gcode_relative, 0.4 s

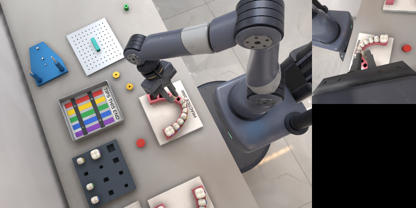R 347 -103 981, -28 54 -80, 88 47 1, 18. Base. Camera 512 128 1868, -11 -25 -96, -91 41 0

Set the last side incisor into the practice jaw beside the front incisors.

G91 G1 X-28.0 Y-7.5 Z-8.0 A0.0 B0.4 C2.0 S0.0
